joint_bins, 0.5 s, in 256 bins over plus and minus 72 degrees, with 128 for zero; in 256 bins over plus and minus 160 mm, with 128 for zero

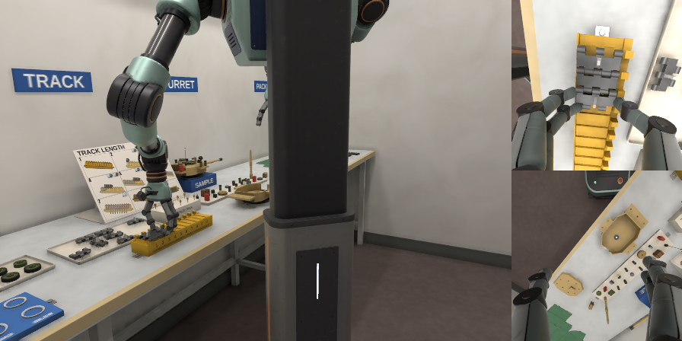R joints 43 -14 68 -11 -111 -85, 608 -126 338, 0 0 -100, 0 100 0, 126, tips 0 -75 146, 12 74 147, -12 74 147. L joints -35 26 102 24 -69 -125, 204 362 55, -3 0 -100, 66 75 -2, 46, tips 0 32 145, 12 -35 147, -12 -28 147. Torso joints 945. Base. Camera -902 309 441, 96 -22 -20, -23 -97 -3

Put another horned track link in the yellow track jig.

128 128 128 128 128 128 255 128 128 128 128 128 128 128 128 128 125 131 134 130 125 131 65 128 128 128 128 128 128 128 128 128 128 128 128 128
